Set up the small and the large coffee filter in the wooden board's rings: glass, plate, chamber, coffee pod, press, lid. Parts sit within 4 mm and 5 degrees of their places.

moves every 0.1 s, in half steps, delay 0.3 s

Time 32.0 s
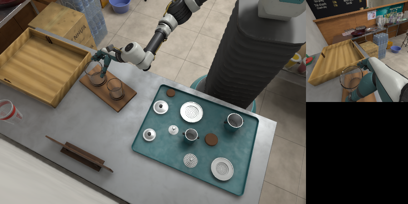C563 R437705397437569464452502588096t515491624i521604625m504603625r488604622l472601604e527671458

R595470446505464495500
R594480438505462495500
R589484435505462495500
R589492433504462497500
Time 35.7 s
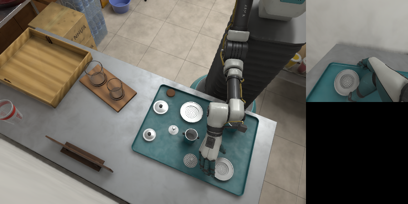C563 R565726290538587467442495419096t515490624i521603625m504603625r488604622l472601604e588686401

Rt500498499i502502499m502502500r501445476l505453499
Rm502502500r502448451l507440473
Rr502472451l505459452
Rt500499500r501493472l502486462
hold
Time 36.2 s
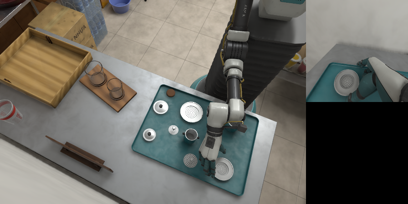C563 R565726290538587467442495419096t515489623i523602625m506605625r489547596l477552601e588686401

Rr500500498l500502495
R506498499r500500498l500501497
R517506493l500500498
R529514484498500500500l500500499
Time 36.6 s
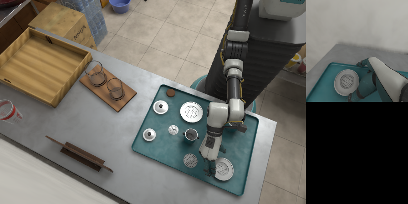C563 R565726290538587467442495419096t515488623i523601626m506606625r490540568l479539562e588686401

R533524481
R529526484
R520524490498500500500
R513518495
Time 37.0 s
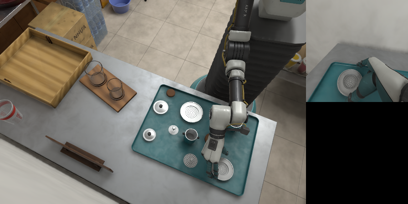C563 R570729287538587467442494419096t515488623i523601626m506606625r490540566l478539560e591684399

hold
hold
hold
hold
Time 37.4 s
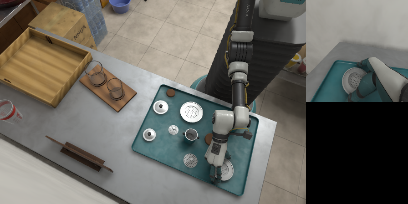C563 R572734285538586466442493419096t515488623i523601626m506606625r490540566l478539560e592683398

Rt500502501m498498500
Rt501501500m497494501
Rt502509503m497494501
Rt502514504m498494501
Rt501515503m498496501
Rt500515502m498496501
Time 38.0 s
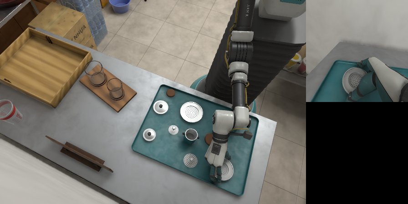C563 R572734285538586466442493419096t516490624i523601626m504601626r490540566l478539560e592683398

Rt499515502m498496501
Rm498494501
Rt498511501m499492501
Rt498509501
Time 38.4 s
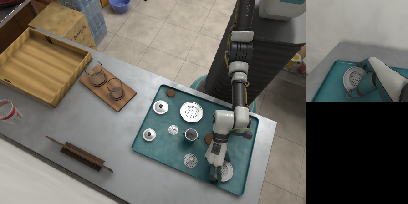C563 R572733285537586466442493419086t517501626i523601626m501604626r490540566l478539560e592683398

Rm501490501
hold
hold
R495480507500504500500
